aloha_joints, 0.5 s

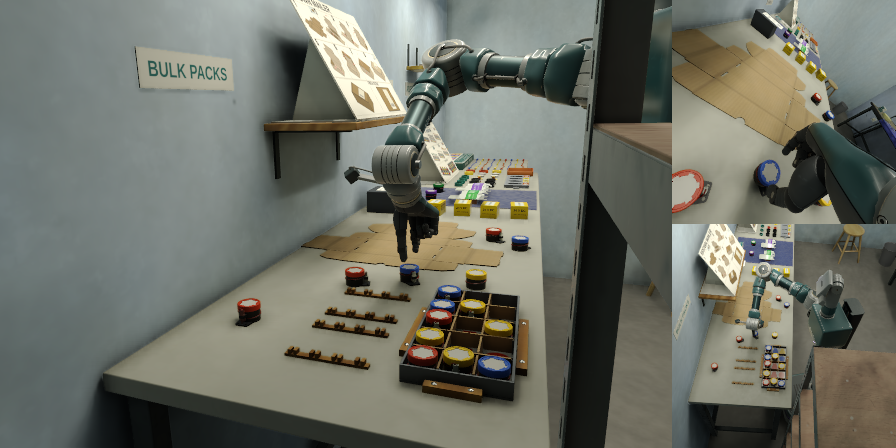R joints 103 46 -132 116 -95 95 2, 390 -266 66, -1 -1 -100, -40 -91 1, 31, tips 15 15 124, 15 78 125, 6 43 74, -10 40 66, -22 39 60. Torso joints 696. Base. Camera 427 739 367, 11 -97 -23, -99 -11 -3
[1.794, 0.806, -2.305, 2.032, -1.663, 1.654, 0.043, 0.32, 0.015, 0.015, 0.124, 0.015, 0.078, 0.125, 0.006, 0.043, 0.074, -0.010, 0.040, 0.066, -0.022, 0.039, 0.060, 0.696, 0.000, 0.000, 0.000]

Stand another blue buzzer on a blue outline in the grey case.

[1.777, 0.801, -2.310, 2.023, -1.680, 1.644, 0.046, 0.32, 0.015, 0.015, 0.124, 0.015, 0.078, 0.125, 0.006, 0.044, 0.074, -0.010, 0.040, 0.066, -0.021, 0.039, 0.059, 0.696, 0.000, 0.000, 0.000]
